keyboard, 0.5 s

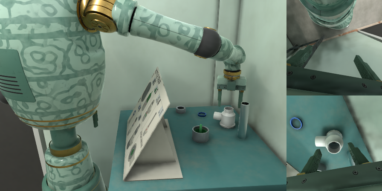R 354 431 963, 0 100 -1, 95 0 -30, 70. L -303 541 1060, 1 100 0, -86 1 50, 110. Base. Camera 537, -2 36 93, 100 4 0

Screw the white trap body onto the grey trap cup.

R> f21
